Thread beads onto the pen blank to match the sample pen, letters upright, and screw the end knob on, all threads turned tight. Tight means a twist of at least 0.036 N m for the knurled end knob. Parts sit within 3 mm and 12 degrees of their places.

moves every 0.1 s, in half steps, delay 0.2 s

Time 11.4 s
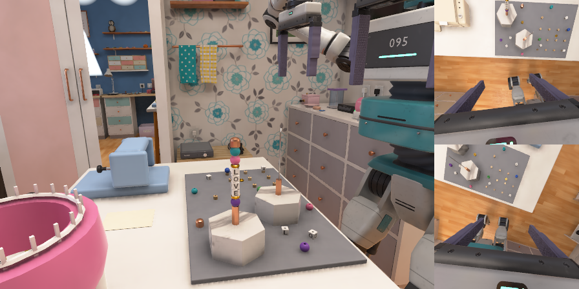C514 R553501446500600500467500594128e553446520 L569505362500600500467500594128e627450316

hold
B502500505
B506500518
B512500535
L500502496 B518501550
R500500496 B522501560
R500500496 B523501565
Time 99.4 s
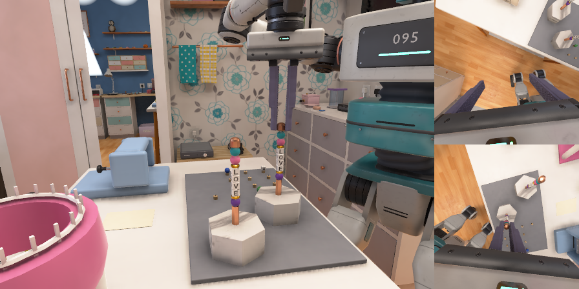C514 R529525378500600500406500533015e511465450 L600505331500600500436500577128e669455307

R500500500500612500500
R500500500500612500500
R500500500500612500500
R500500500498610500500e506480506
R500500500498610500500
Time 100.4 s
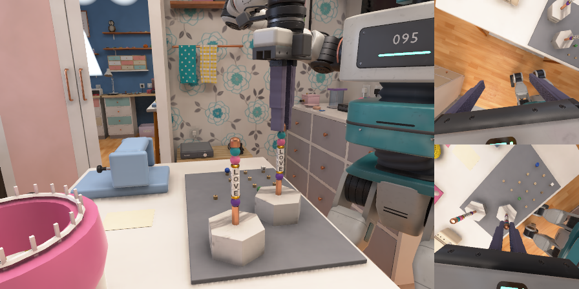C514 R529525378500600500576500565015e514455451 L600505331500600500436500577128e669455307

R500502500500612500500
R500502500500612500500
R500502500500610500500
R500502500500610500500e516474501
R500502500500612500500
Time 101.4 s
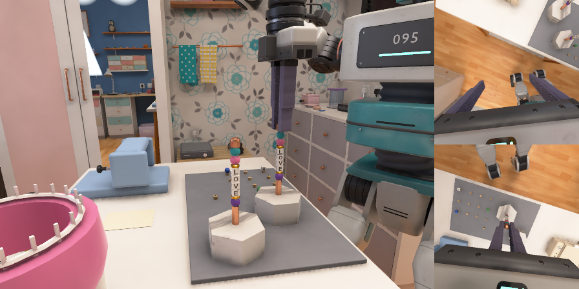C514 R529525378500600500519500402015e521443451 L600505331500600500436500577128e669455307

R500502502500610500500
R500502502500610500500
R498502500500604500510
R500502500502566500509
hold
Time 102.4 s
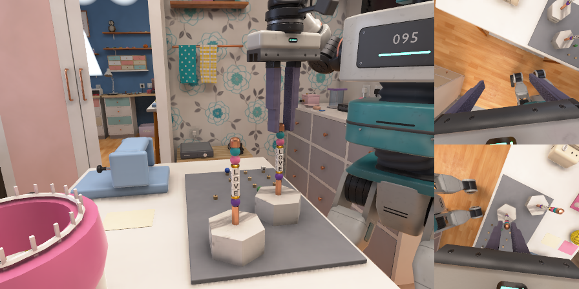C514 R529526378500600500409500459024e530434449 L600505331500600500436500577128e669455307

hold
R500500500500454500500
R500500500500408500500e478520505
R500500500500390500500
R500498500500388500500
R500500500500388500500
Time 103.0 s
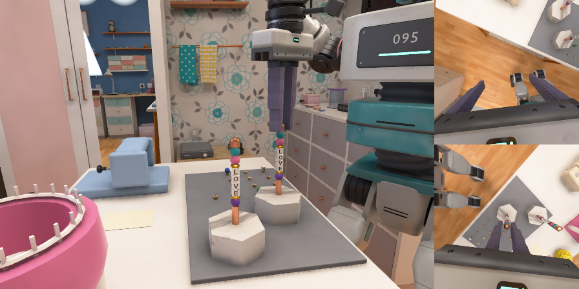C514 R529526378500600500428500431024e527436450 L600505331500600500436500577128e669455307

R498500500500390500500
R500500500500390500500
R500500498500390500500e484524501
R500500500500388500500
R500500500500388500500
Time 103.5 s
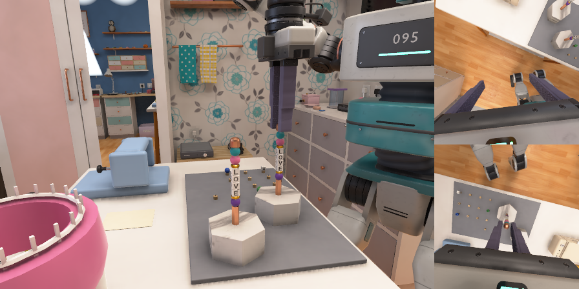C514 R529525378500600500534500406024e520444451 L600505331500600500436500577128e669455307

R498500500500390500500
R500500500500390500500e490520499
R500500500500388500500
R500500500500388500500
R500500500500390500500
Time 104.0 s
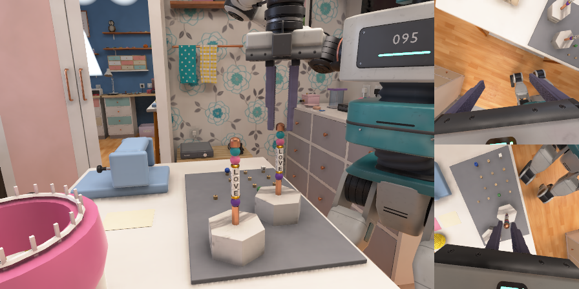C514 R529525378500600500598500482024e517450452 L600505331500600500436500577128e669455307

R500502500500390500500e492516499
R500500500500388500500
R500500500500388500500
R500502500500388500500
R500500500500390500500
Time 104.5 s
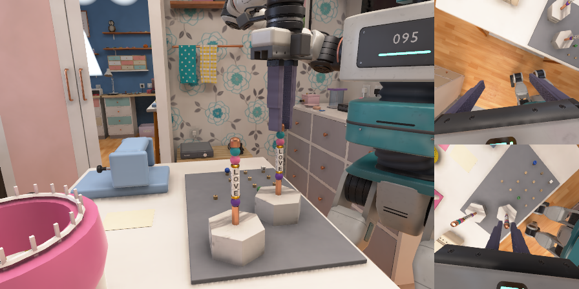C514 R529525378500600500565500576024e514456452 L600505331500600500436500577128e669455307

R500500500500390500500e498510496
R500500500502388500500
R502500500500388502500
R500500500500390500500
R500500500500390500500
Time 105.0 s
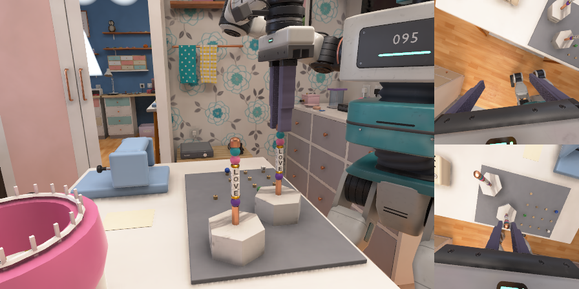C514 R529525378500600500477500597024e512461451 L600505331500600500436500577128e669455307

R500500498500388500500e498512496
R500500500500388500500
R500498500500396500500
R500500500500436502500
R500502500500476502500
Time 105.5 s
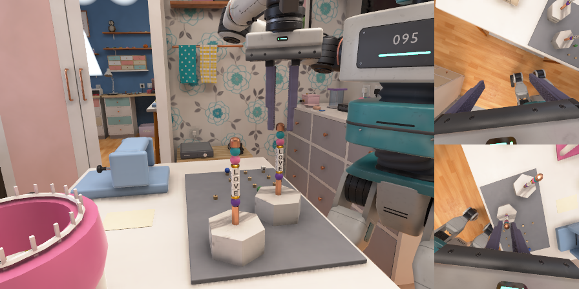C514 R529525378501600500402501519024e511465451 L600505331500600500436500577128e669455307

hold
R500500500500500500489
hold
hold
hold
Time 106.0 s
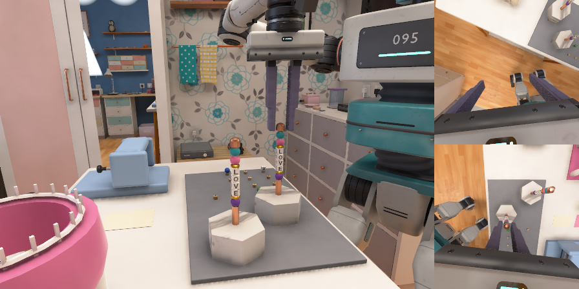C514 R529525378500600500400500500024e511467450 L600505331500600500436500577128e669455307

R500500500500508500496
R500500500500548500500
R500500500500588500500e504484502
R500500500500608500500
R500500500500612500500
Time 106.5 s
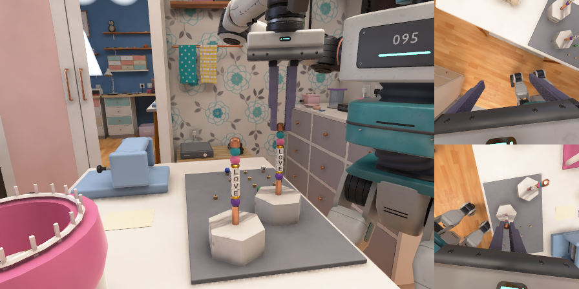C514 R529525378500600500401500515015e511466450 L600505331500600500436500577128e669455307

R500500500500610500500
R500500500500610500500e504482504
R500500500498612500500
R500500500498612500500
R500500500500612500500e506480504
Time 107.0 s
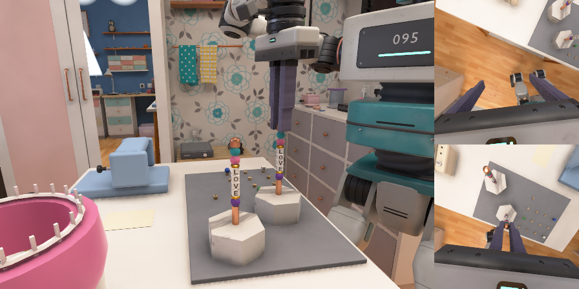C514 R529525378500600500471500596015e512462451 L600505331500600500436500577128e669455307

R500500500500610500500
R500500500500610500500
R500500500498612500500
R500500500498612500500e508478503
R500500500500610500500
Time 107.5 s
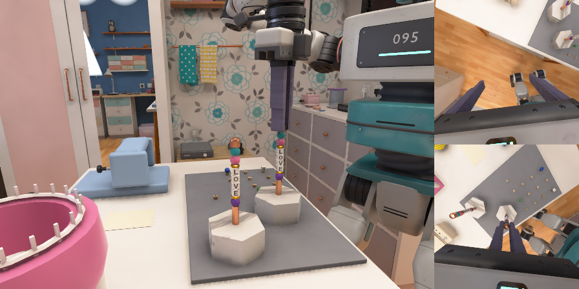C514 R529525378500600500568500573015e513457451 L600505331500600500436500577128e669455307

R500500500500610500500
R500500500500612500500e512476501
R500500500500612500500
R500500500500612502500
R500500500500610502500
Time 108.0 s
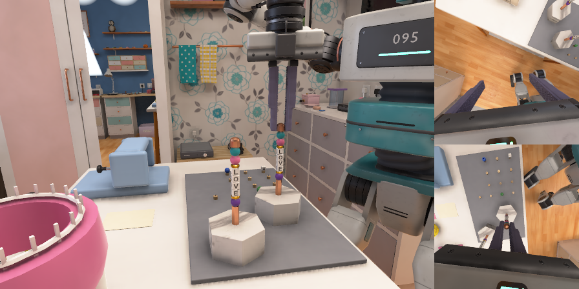C514 R529525378500600500597500477015e516451452 L600505331500600500436500577128e669455307

R498502500500610500500e516474499
R498502500500612500500
R500502500500612500500
R500502500500610500500
R500502500500610500500
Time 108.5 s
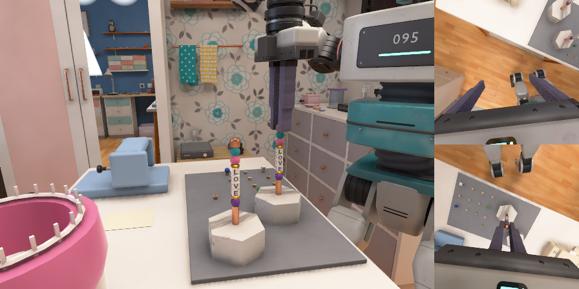C514 R529526378500600500529500404015e520445451 L600505331500600500436500577128e669455307

R500502500500612500500e526468492
R500502500500612500500
R500502500502610500500
R498502502502602500510
R498502502500566500509
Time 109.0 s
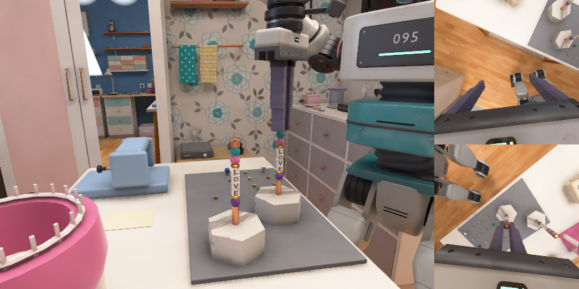C514 R529526378500600500432500427015e526437450 L600505331500600500436500577128e669454307

hold
R500502500
hold
hold
hold
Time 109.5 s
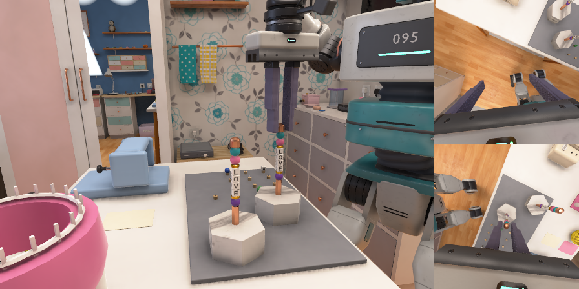C514 R529526378500600500409500459024e529434449 L600505331500600500436500577128e669455307

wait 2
R500498500500454500500
R502498500500408500500
R500500500500390500500
R500500500500390500500
R500500498500390500500
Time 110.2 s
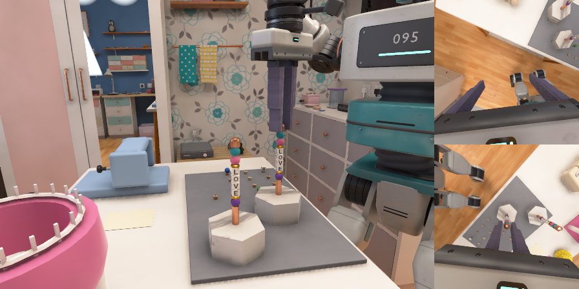C514 R529526378500600500428500431024e526437450 L600505331500600500436500577128e669455307

R500500498500388500500e484522503
R500500500500388500500
R500498500500388500500
R500500500500390500500
R500500500500390500500
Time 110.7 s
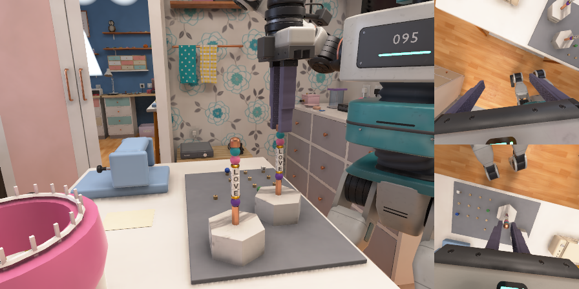C514 R529526378500600500524500403024e521444451 L600505331500600500436500577128e669455307

R502500500500388500500
R500500500500388500500e490518501
R500500500500390500500
R500500500500390500500
R500502500500388500500
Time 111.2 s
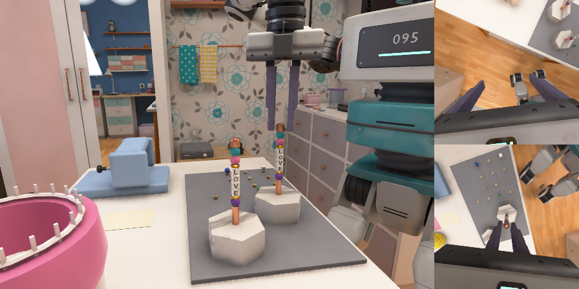C514 R529525378500600500598500482024e516451451 L600505331500600500436500577128e669455307

R500500500500388500500
R500500500500390500500e494516498
R500500500500390500500
R500500500502388500500
R500500500502388500500
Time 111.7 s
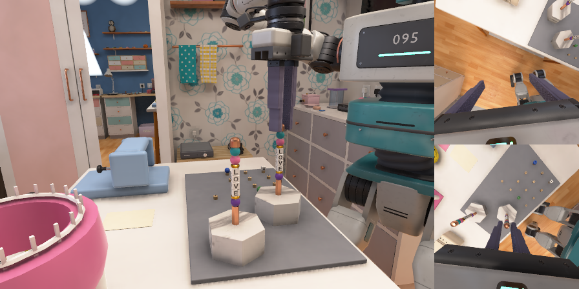C514 R529525378500600500565501576024e514457452 L600505331500600500436500577128e669455307

R500500500500390500500e494516498
R500500500500390500500
R500500500500388500500
R500500500500388500500e498510496
R500500500500390500500
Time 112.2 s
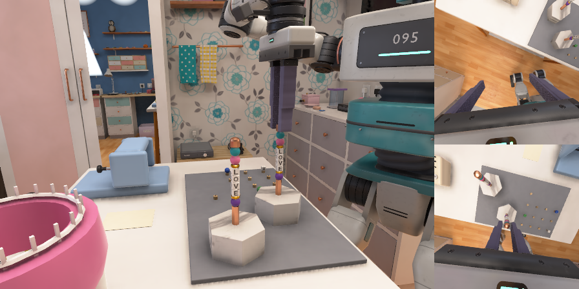C514 R529525378500600500467500594024e512462451 L600505331500600500436500577128e669455307

R500500500500390500500
R500502500502388500500
R500500500500396502500
R502500500500434500500
R500500500
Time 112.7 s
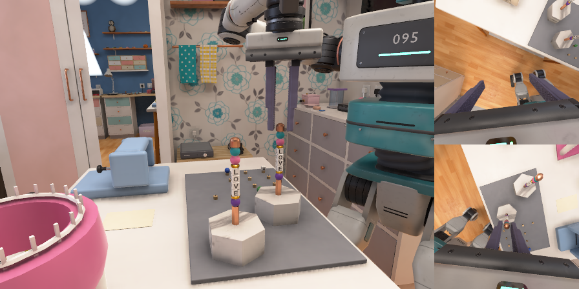C514 R529525378500600500404500529024e511466450 L600505331500600500436500577128e669455307

hold
R500500500500500500488
hold
hold
hold
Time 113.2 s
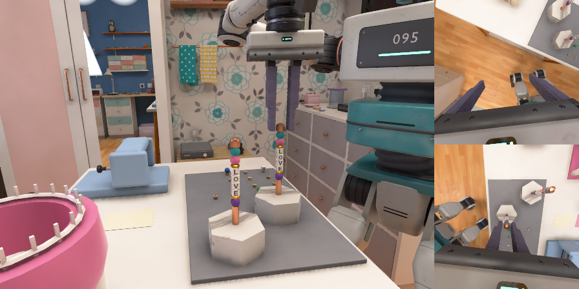C514 R529525378500600500400500500022e510467450 L600505331500600500436500577128e669455307

R500500500500508502500
R500500500500548502500e504486500
R500500500500588500500
R500500500500606500500
R500500500500612500500
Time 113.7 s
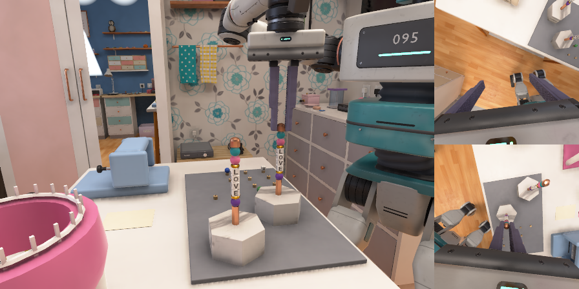C514 R529525378500600500403500524015e511466450 L600505331500600500436500577128e669455307

R500500500500612500500e504482504
R500500500498612500500
R500500500500612500500
R500500500500610500500e506482502
R500500500500610500500
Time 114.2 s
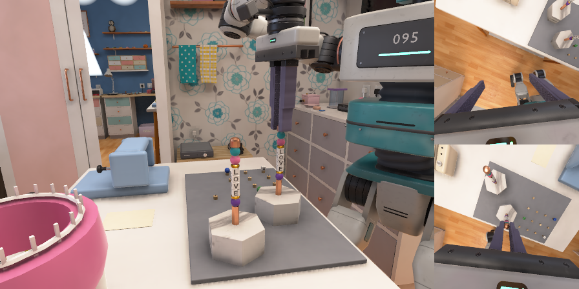C514 R529525378500600500462500592015e512462451 L600505331500600500436500577128e669455307

R500500500500612500500
R500500500500612500500e506480504
R500500500498610500500
R500500500498610500500
R500500500500612500500
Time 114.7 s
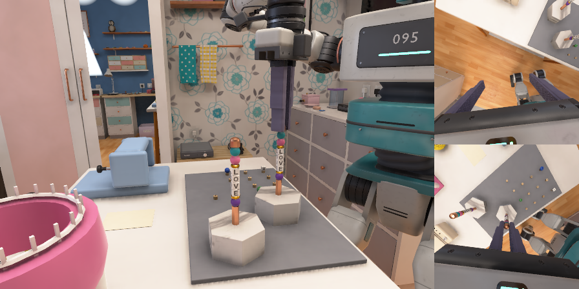C514 R529526378500600500568500573015e513457451 L600505331500600500436500577128e669455307

R500502500500612500500e512476499
R500502500500612500500
R500502500500610500500
R500502500500610500500
R500502500500612500500e514474499
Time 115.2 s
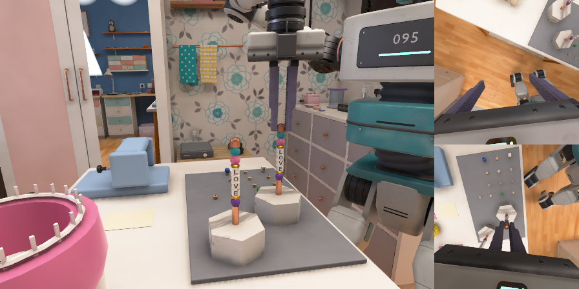C514 R529526378500600500597500477015e516452452 L600505331500600500436500577128e669455307

R500502500500612500500
R500502500500610500500
R498502500500610500500
R498502500500612500500e522472497
R500502500500612500500
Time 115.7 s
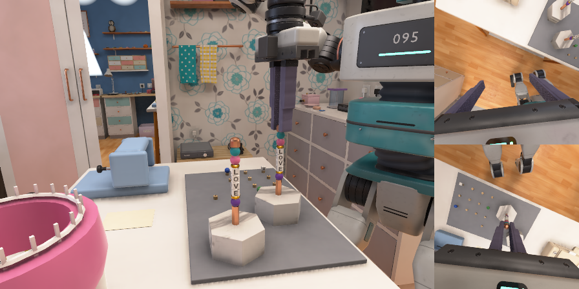C514 R529526378500600500530500404015e519446451 L600505331500600500436500577128e669455307

R500502500500612502500
R500502500500610500500
R500502502500610500500
R500502502502604500509
R500502500502566500500
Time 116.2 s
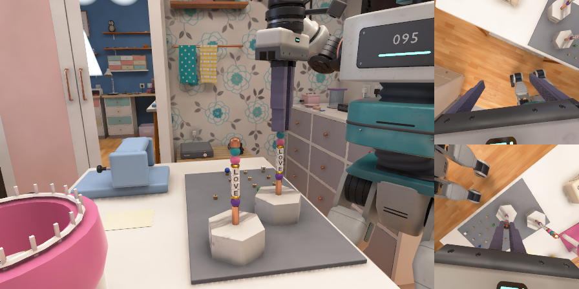C514 R529526378500600499440499420015e525438450 L600505331500600500436500577128e669455307

hold
hold
hold
hold
R500498500500454500500
R500500500500408500500
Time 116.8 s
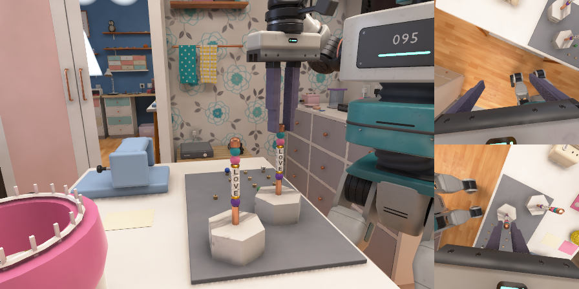C514 R529526378500600500409500459024e529435449 L600505331500600500436500577128e669455307

R500500500500390500500e474524508
R500500500500388500500
R500500500500388500500
R498500500500390500500
R498500500500390500500
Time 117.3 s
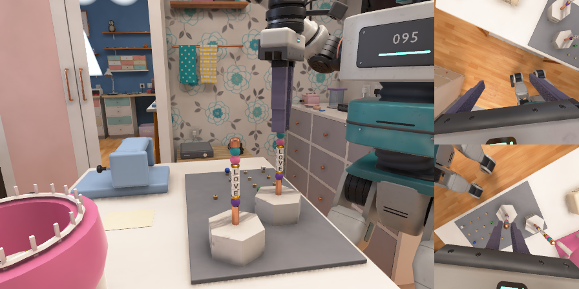C514 R529526378500600500453500412024e523440450 L600505331500600500436500577128e669454307

R500500500500388500500e486522503
R500500500500388500500
R500500500500390500500
R500500500500390500500
R500500500502388500500
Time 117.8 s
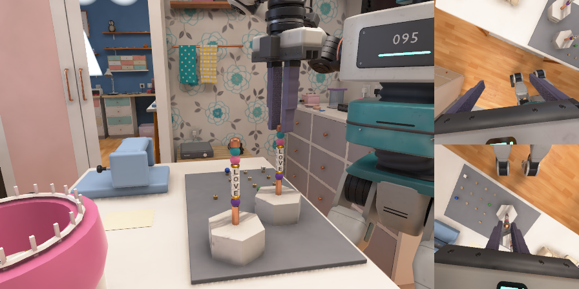C514 R529526378500600500561500421024e518447452 L600505331500600500436500577128e669455307

R500500500502388500500e492518499
R500500500500390500500
R502500500500390500500
R500500500500388500500
R500500500500388500500e492516499
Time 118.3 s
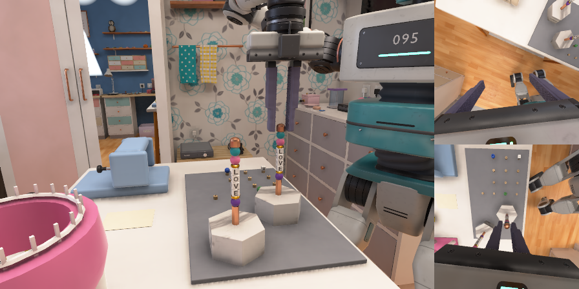C514 R529526378500600500599500513024e515454452 L600505331500600500436500577128e669455307

R500500500500390500500
R500500500502390500500
R500502500502388500500
R500500498500388500500e496514498
R500500500500396500500
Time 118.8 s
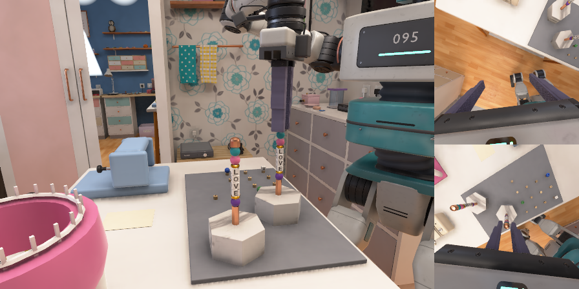C514 R529526378500600500548500588024e513459451 L600505331500600500436500577128e669455307

R500500500500436500500
R500500500500478500500
hold
R500500500500500500489
hold
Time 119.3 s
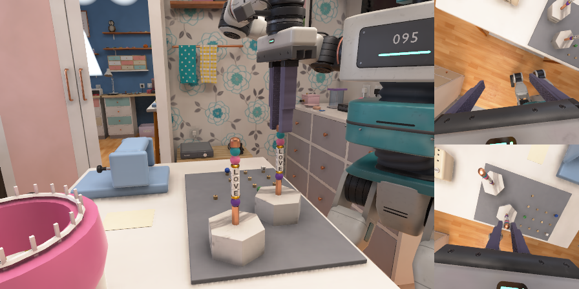C514 R529526378500600500469500595024e512462451 L600505331500600500436500577128e669455307

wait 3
R500500500500500500497
hold
R500502500
R500504500
hold
hold
R500504500500546500500
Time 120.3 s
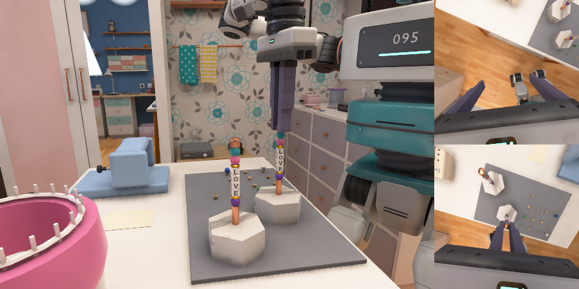C514 R529526378500600500469500595015e512462451 L600505331500600500436500577128e669455307

R500504500500592500500
R500504500500610500500e506482502
R500504500500614500500
R500504500500614500500
R500504500500612498500e508480501
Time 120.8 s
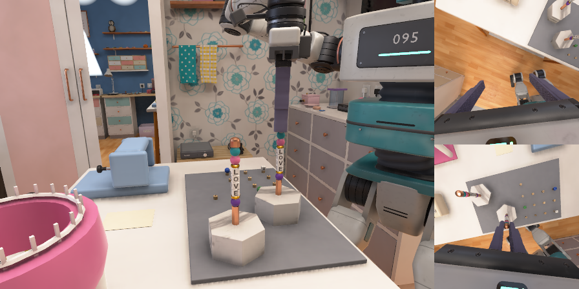C514 R529526378500600500532500595015e512460451 L600505331500600500436500577128e669455307

R500504500500612498500
R500504502500612500500
R500504500500612500500
R500504500500614500500
R500504500500614500500e512474499
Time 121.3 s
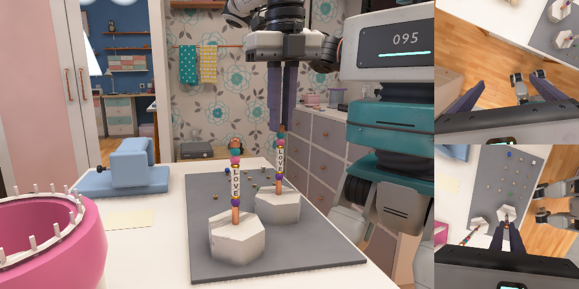C514 R529526378500600500598500520015e514455452 L600505331500600500436500577128e669455307

R500504500500612500500
R500504500500612500500
R500504500500612500500
R500504500500614500500e518474497
R500504500500606500505
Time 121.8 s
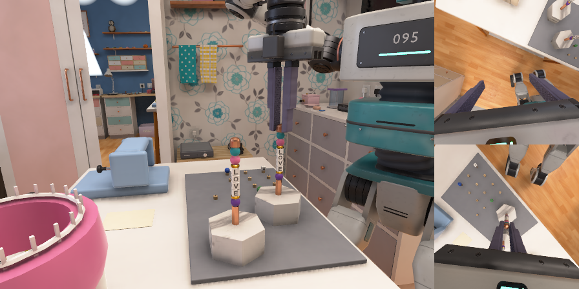C514 R529526378500600500566500425016e517449452 L600505331500600500436500577128e669455307

R500502500500566500500
hold
hold
R500502500500500500507
hold
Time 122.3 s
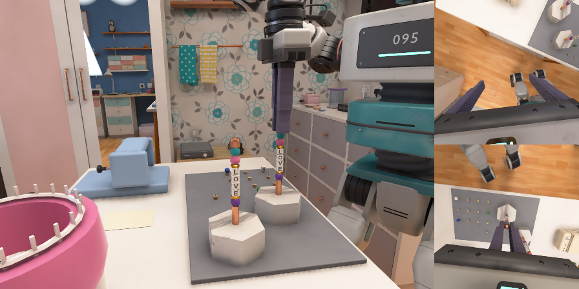C514 R529526378500600500511500401015e520444451 L600505331500600500436500577128e669455307

hold
R500502500500500500511
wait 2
R500498500
R500486500
R500464502500498500500
